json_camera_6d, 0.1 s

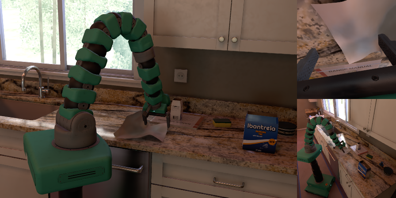R 43 126 1645, 11 78 62, -95 -10 29, 110. Camera 619, 3 -97 -26
{"arm": {"position": [0.043, 0.126, 1.645], "rotation": [-0.290, 0.619, -0.730, -0.951, -0.099, 0.294], "gripper": 0.110}}

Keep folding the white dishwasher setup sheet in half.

{"arm": {"position": [0.043, 0.126, 1.645], "rotation": [-0.290, 0.618, -0.731, -0.951, -0.100, 0.293], "gripper": 0.110}}
